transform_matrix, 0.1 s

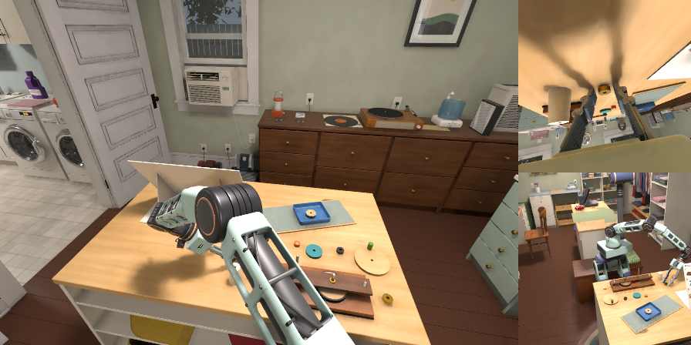R 571 186 25, 13 -69 -71, 98 19 -1, 40. Base. Camera 10 131 684, 85 -4 -52, -4 -100 0
matrix: -0.137 0.982 0.129 0.571 0.695 0.188 -0.694 0.186 -0.706 -0.005 -0.708 0.025; gripper: 0.040
base: 0.000 0.000 0.000

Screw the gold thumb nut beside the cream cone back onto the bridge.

matrix: -0.143 0.982 0.123 0.572 0.714 0.188 -0.674 0.185 -0.685 -0.008 -0.728 0.029
